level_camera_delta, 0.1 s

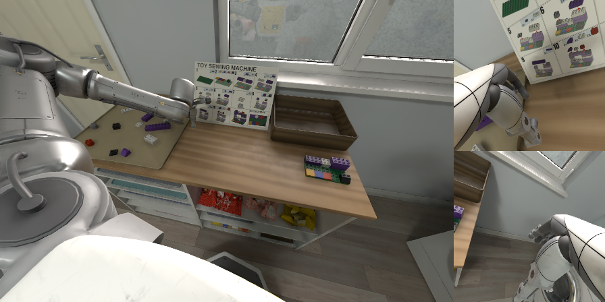R 595 286 105, 0 100 0, 63 0 78, 104, tips 9 -10 133, 25 112 135, 7 113 135, -11 113 131. L -160 451 592, 0 100 0, 24 0 -97, 25, tips 15 -22 122, 17 -80 123, 7 -47 81, -11 -44 71. Base. Head 24 48. Camera 534, 0 74 67, 100 0 0

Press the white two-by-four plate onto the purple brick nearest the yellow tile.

R500500500 L445500518500495501500t500500500i499500500m500501500r500500500 B500500500
